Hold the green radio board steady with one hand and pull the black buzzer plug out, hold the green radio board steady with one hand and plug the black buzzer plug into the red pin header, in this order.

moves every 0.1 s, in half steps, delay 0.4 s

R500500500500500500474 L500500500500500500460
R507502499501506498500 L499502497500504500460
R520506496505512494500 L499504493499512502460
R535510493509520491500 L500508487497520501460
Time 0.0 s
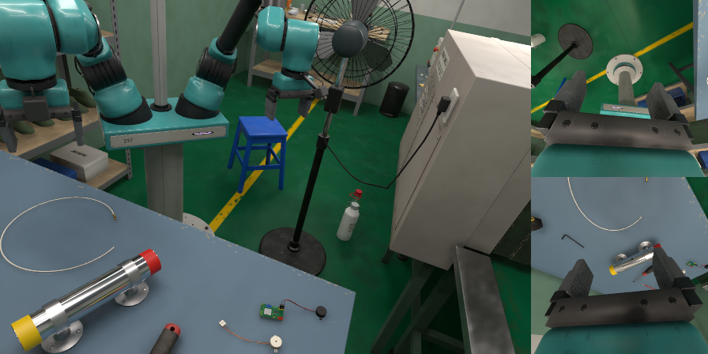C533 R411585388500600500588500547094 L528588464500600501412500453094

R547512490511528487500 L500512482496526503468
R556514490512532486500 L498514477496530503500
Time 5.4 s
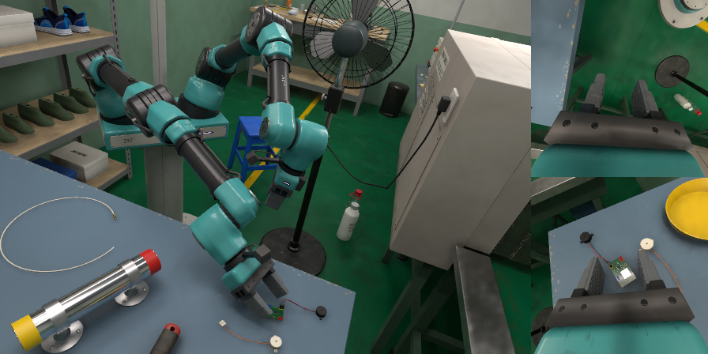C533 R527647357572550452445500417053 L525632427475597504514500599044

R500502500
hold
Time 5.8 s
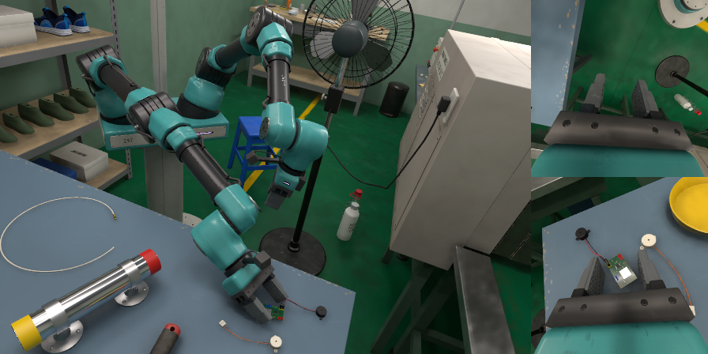C533 R528650357572550452445500417053 L525632427475597504514500599044

R500500500500500500460
R500500500500500500460
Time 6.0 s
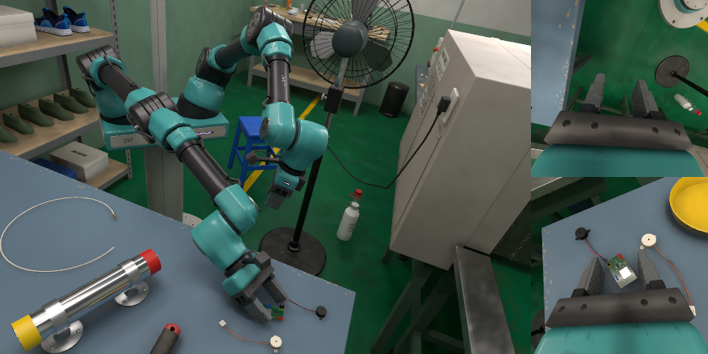C533 R528650357572550452445500417053 L525632427475597504514500599044

R500500500500498500464
hold
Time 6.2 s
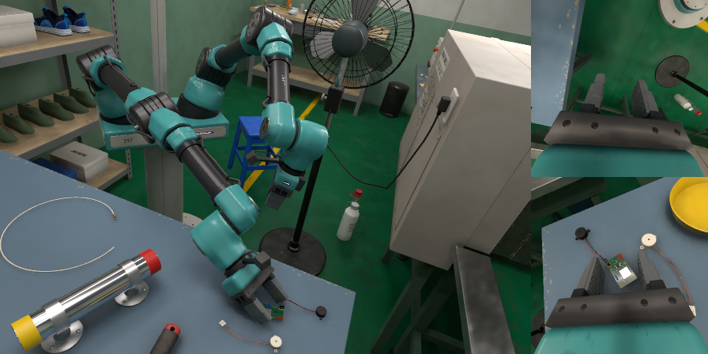C533 R528650357572550452445500417049 L525632427475597504514500599044

R500500500500500500500
hold
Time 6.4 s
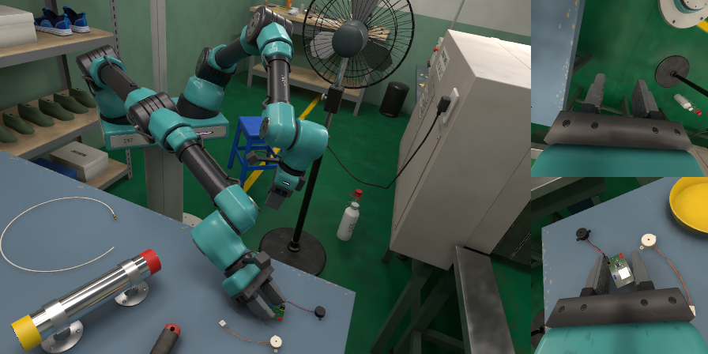C533 R528650357572550452445500417032 L525632427475597504514500599044

hold
R499500502
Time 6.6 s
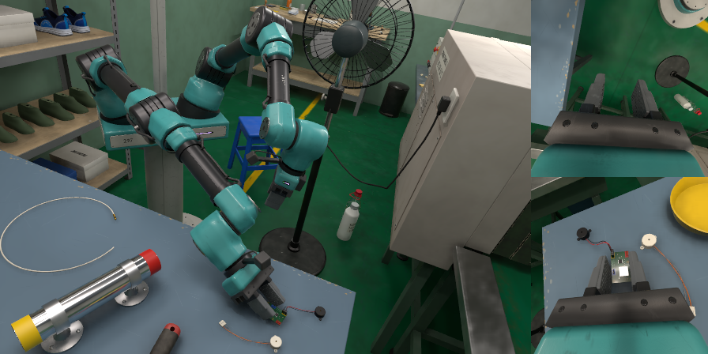C533 R528650357573550453445500416029 L525632427475597504514500599044

R496496509500496500500
R488494519500492500500
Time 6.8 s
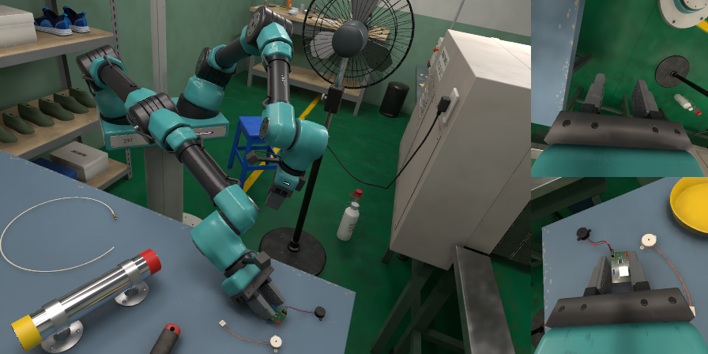C533 R528650357572550452445500416029 L525632427475597504514500599044

R477496533500490500500
R469498545502488501500 L499500497
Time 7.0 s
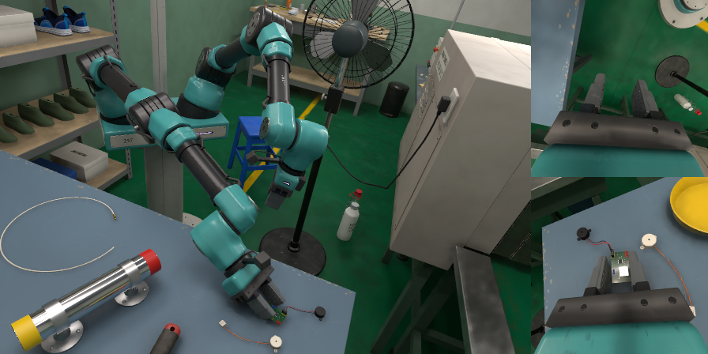C533 R528650357572550452445500416029 L525632427475597504514500599044

R462498553502486501500 L491502491
R457500559502484501500 L481506484
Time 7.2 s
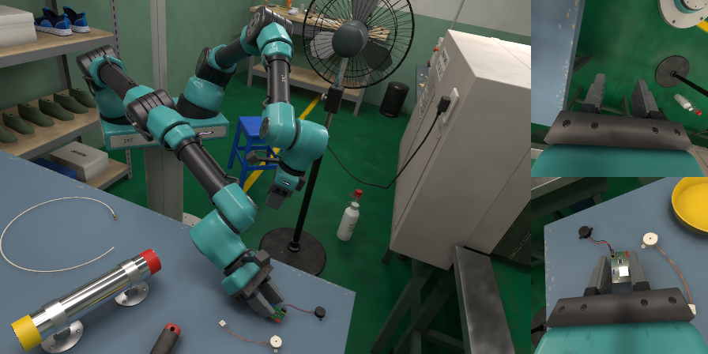C533 R527650359573550454447500415029 L525632427475597504514500599044

R453500559502484501500 L471508474
R448500559503484499500 L462510468
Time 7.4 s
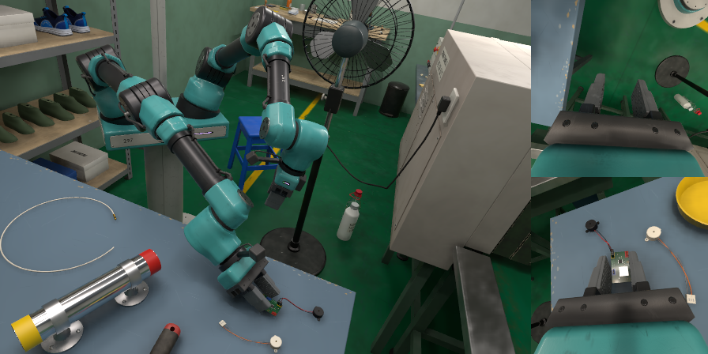C533 R524649363575550456450499413029 L525632427475597504514500599044

R449500557501484498500 L458510463
R447500556500484500500 L457510461
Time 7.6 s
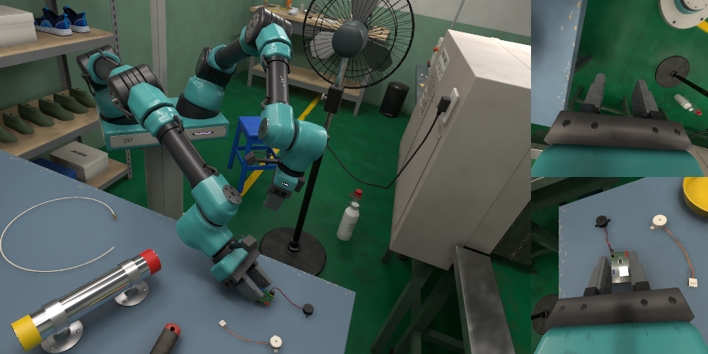C533 R520649369577550460454499411029 L523633425475597504514500599044

R445500555502484501500 L455514460
R444500555502484501500 L457514461
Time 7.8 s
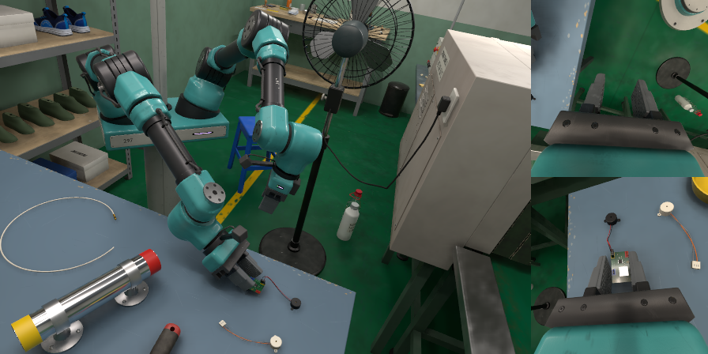C533 R515649375579550464459500409029 L520634422475597504514500599044

R443502552500484500500 L457516461
R445502548501484498500 L457516461
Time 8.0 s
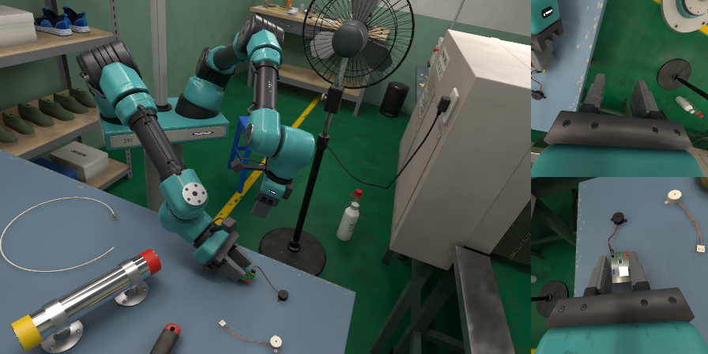C533 R509649381581550468464500407029 L515635418475597504514500599044

R449500544503484499500 L460520464
R454500538502486501500 L462520468
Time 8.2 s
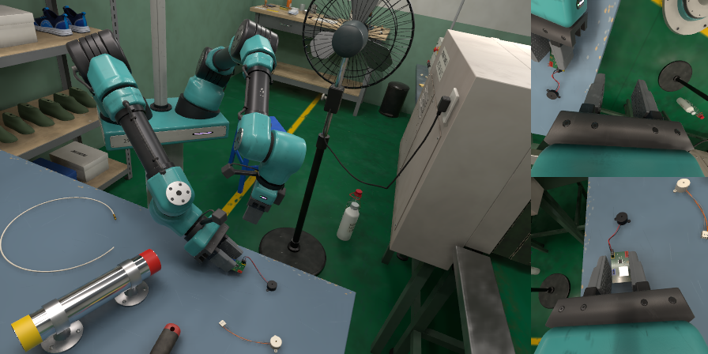C533 R503649387582550473469500405029 L510636414475597504515500599044

R466506528500488500500 L471518474
R478510518500490500500 L481514484
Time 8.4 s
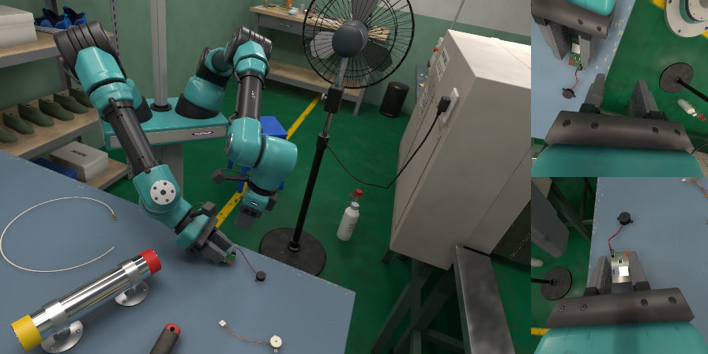C533 R497649393584550477474499403029 L506638409475597504515500599044

R487510512 L489510490
R494504504500498500500 L496504496
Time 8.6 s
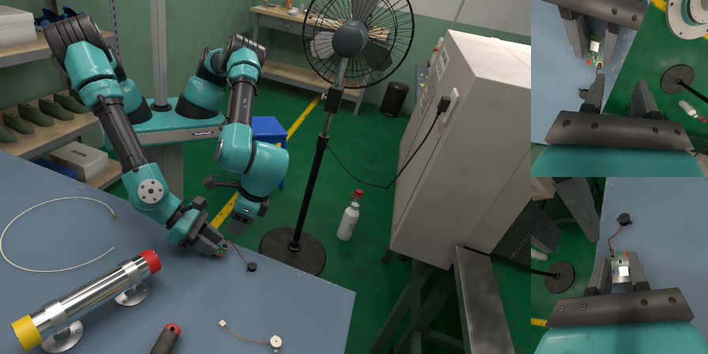C533 R491649398585550483480500402029 L501640405475597504515500599044

hold
L500500500
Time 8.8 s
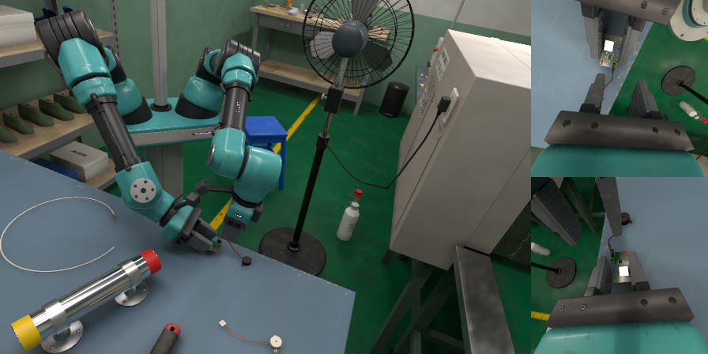C533 R488650400585550486484500401029 L499642403475597504515500599044

hold
hold
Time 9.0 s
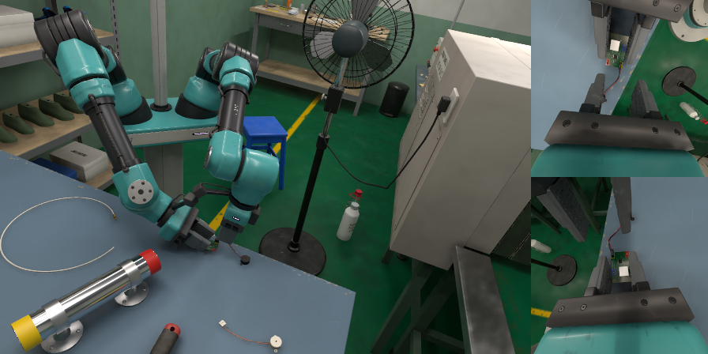C533 R487650401586550487485500401029 L498643402475597504514500599044

R500502500500500500510
R500502500500500500507
hold
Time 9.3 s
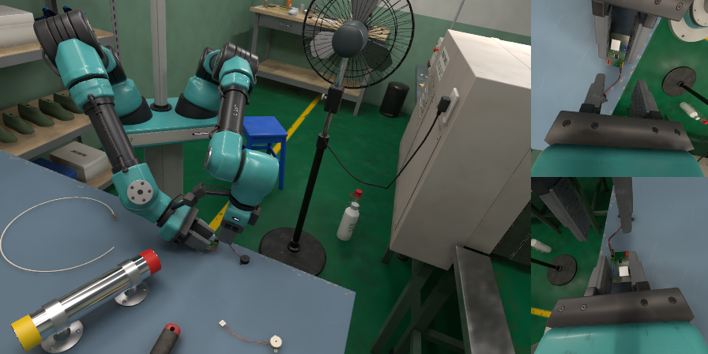C533 R487650401586550487485500401029 L498643402475597504515500599044

hold
R500500500
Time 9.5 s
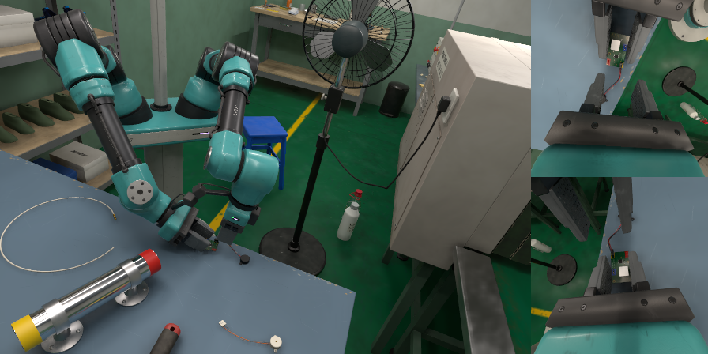C533 R487650401586550487485500401029 L498643402475597504515500599044

R497500501
R495500502500500500464
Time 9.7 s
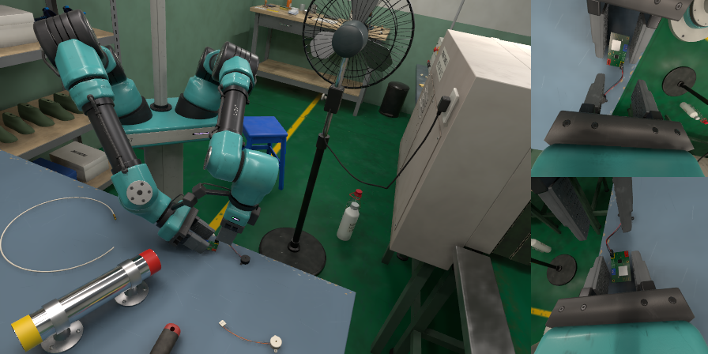C533 R487651401586550487485500401036 L498643402475597504515500599044

hold
hold
hold
